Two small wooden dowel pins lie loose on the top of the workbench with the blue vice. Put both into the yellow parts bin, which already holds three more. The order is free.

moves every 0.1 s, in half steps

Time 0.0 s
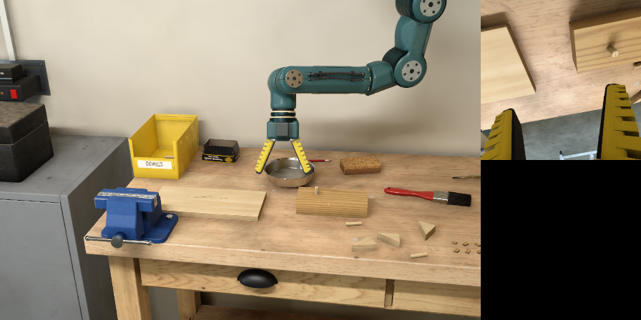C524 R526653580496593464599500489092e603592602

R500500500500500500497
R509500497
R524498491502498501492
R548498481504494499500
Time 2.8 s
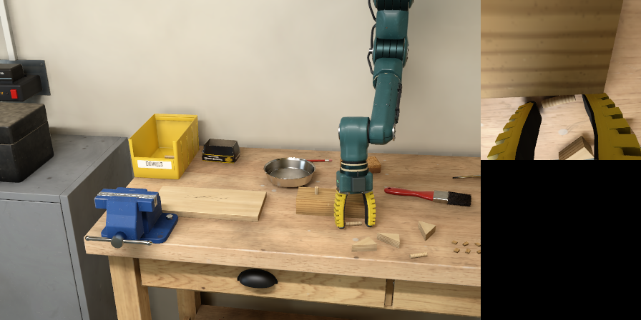C524 R569678559501598480600500506055e601588629

R501504498500500500490
R499504498498500499490
R501504498498500499487
hold
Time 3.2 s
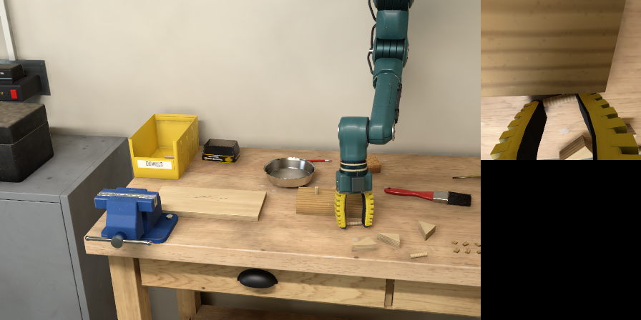C524 R568678558501598479600500506039e601588629

hold
hold
hold
R502488501
R502468501
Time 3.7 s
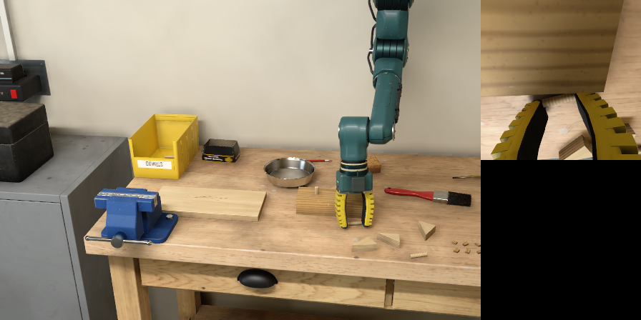C524 R569677558501598479600500506038e601588629

R500448500
R500436500
R500440500
R501452498
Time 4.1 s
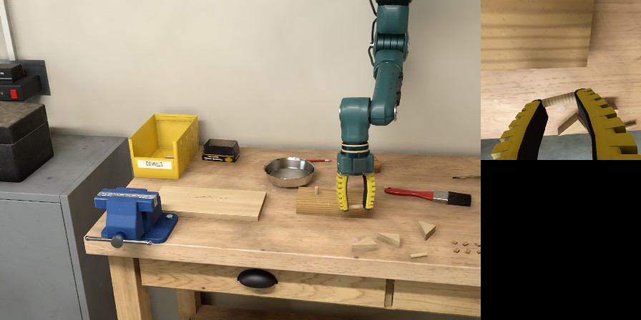C524 R569665558501598479600500506038e602585633

R500472500
hold
R500500500
hold
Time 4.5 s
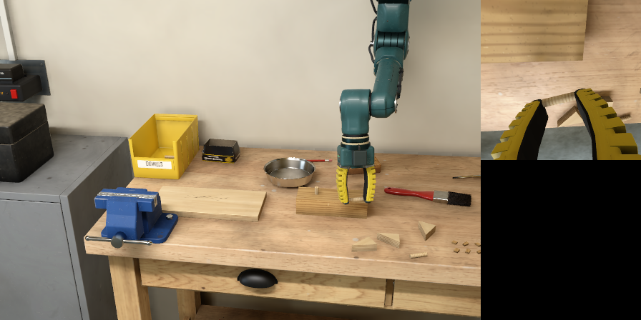C524 R569661558501598479600500506038e602584634

R498500501
R490494512
R478486525502502501500
R458478548502506499500
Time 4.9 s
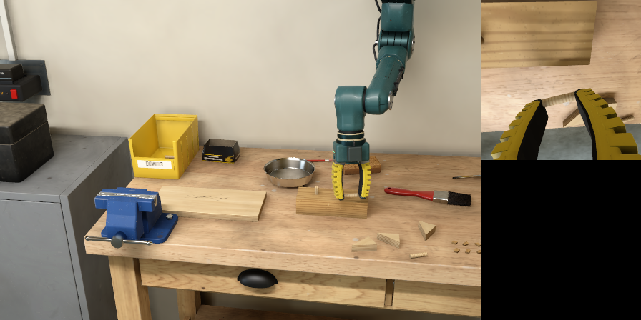C524 R565659562501598480600500505038e605584633

R442468566503508497500
R435464576507508498500
R430462577511506499500
R430462579515506498500
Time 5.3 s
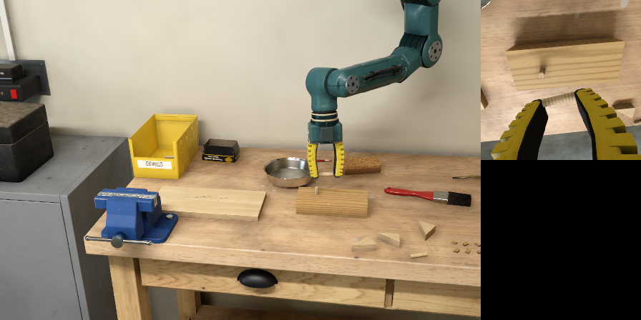C524 R551651579502599484600498499038e618585620

R429464581517508499500
R429468583517508499500
R427470582517508499500
R426472584519508500500
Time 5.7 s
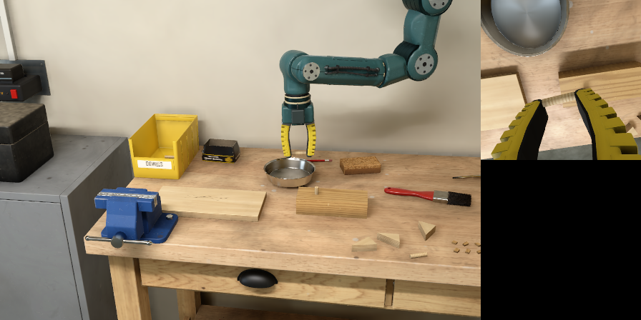C524 R535644597503600494600497493038e610589605

R426476584519508500500
R426480584517508499500
R426482584517508499500
R426486584519508500500
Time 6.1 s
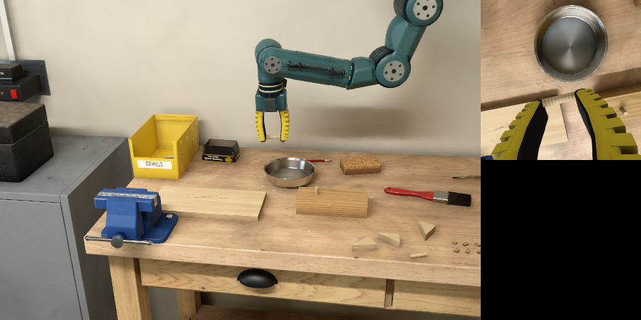C524 R519640615504600505599497486038e593591600

R426488584516508501500
R427492580514506502500
R433496574510506503500
R450498554
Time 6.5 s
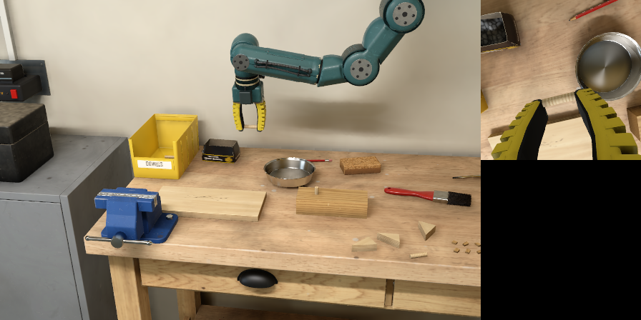C524 R505639632503599513598499481038e575589601

R469498534503502503500
R485500514
R494500505502502501500
hold
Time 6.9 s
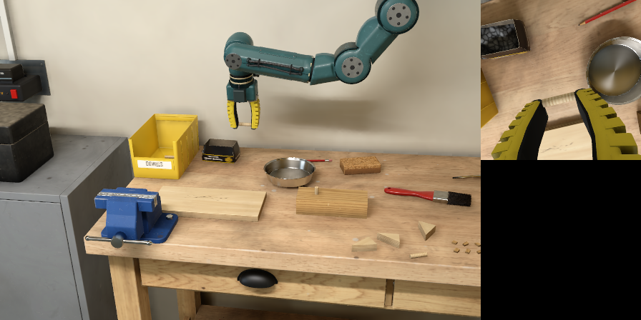C524 R502639635503599513598500480038e571588603

hold
hold
hold
B500494500
B500482500
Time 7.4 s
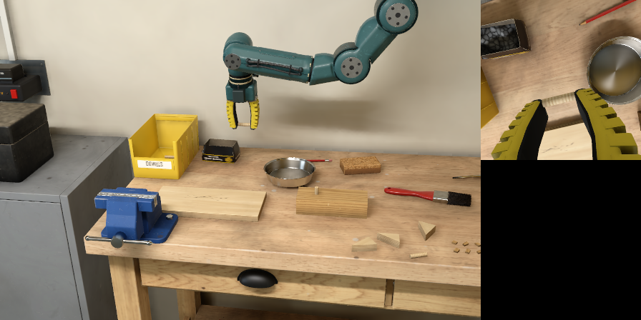C524 R501639635503599514598500480038e570588603

B500469500
B500459500
B500450500
B500443500
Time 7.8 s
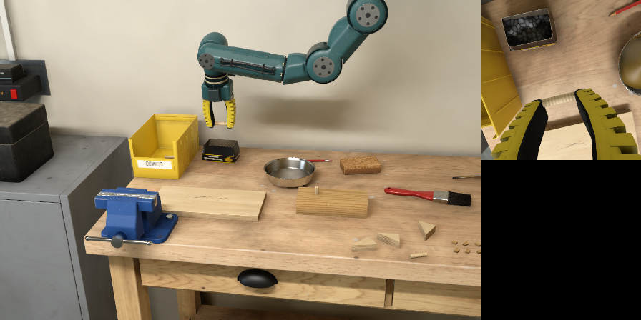C524 R482639639503599514598500480038e553588606

B500438500
R500500500 B500436500
B500438499
B501441499
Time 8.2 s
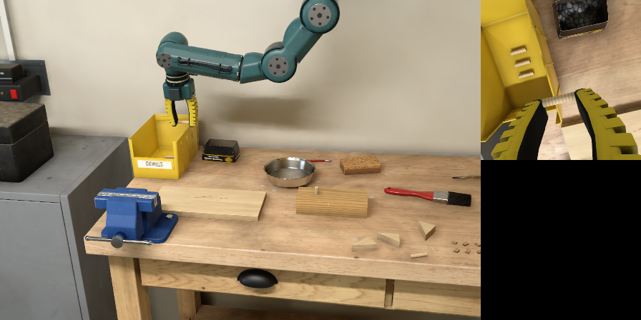C524 R454639644503599514598500480038e526588611

B501447500
B500455500
B499466500
B500477500
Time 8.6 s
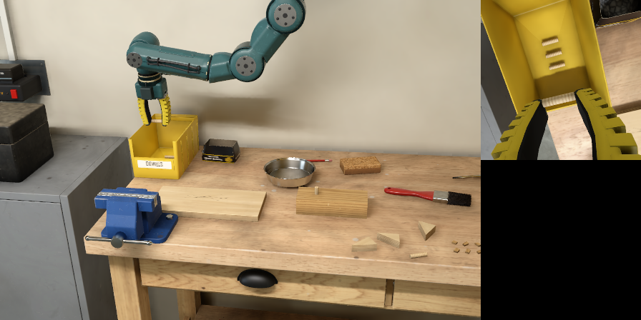C524 R436639648503599514598500480038e506588615

B501489500
hold
hold
hold
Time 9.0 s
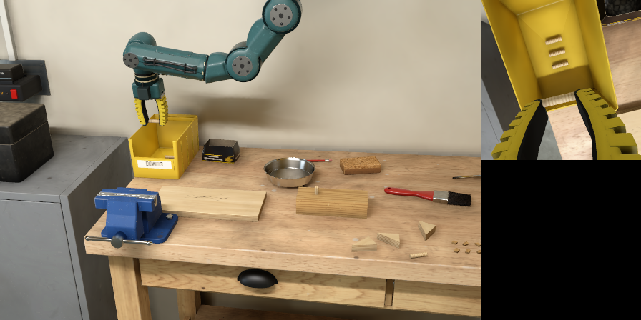C524 R435639648503599514598500480038e503588616

hold
hold
R501522498500498500500
R503548497
R505574497500498500500
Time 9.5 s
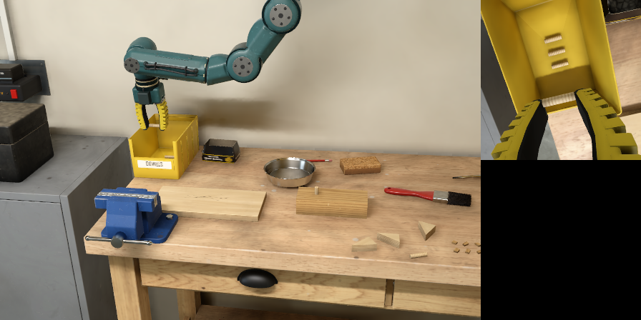C524 R435644647503599514598500481038e504589615

R504592501499496502500
R505596506
R504590507
R502574507
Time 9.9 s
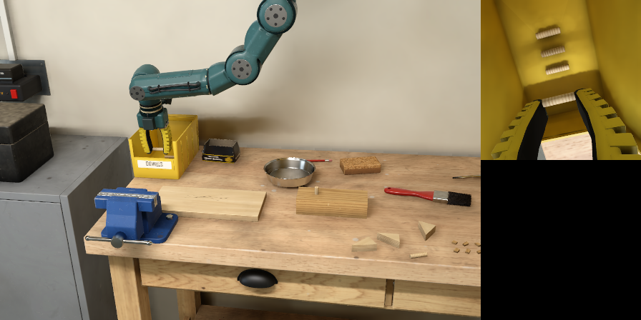C524 R436664648503599513598500482038e503590616

R503560505
R501544504
R501534504
R501524502
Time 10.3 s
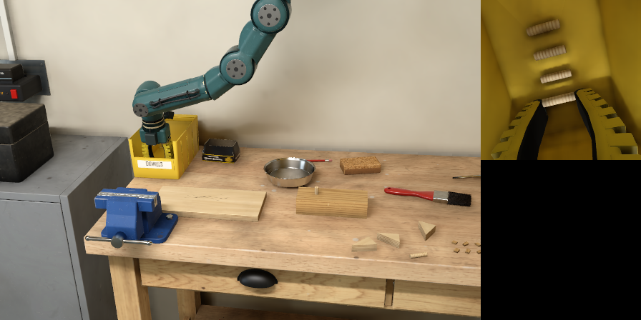C524 R436675649503599513598500482038e500590617

R501516502
hold
R500502500500500500517
hold
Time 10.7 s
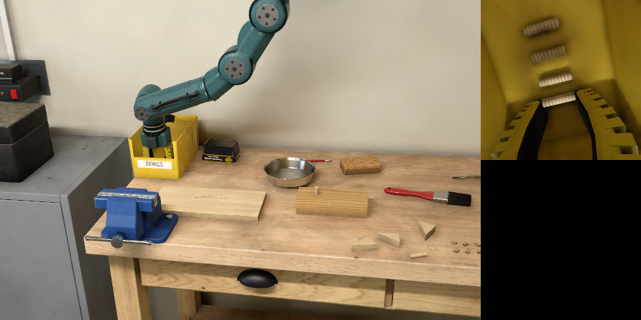C524 R436677650502599513598500482039e499590617

R500500500
hold
hold
hold
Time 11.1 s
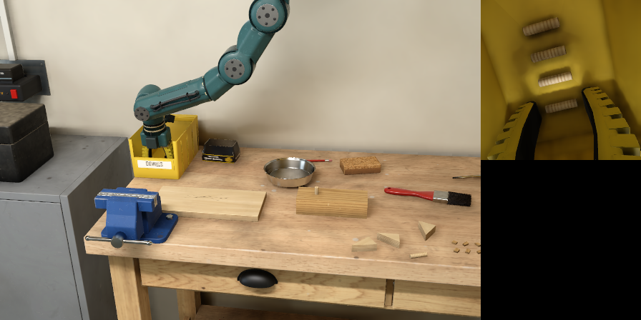C524 R436677650502599513598500482055e499590617

hold
hold
hold
hold
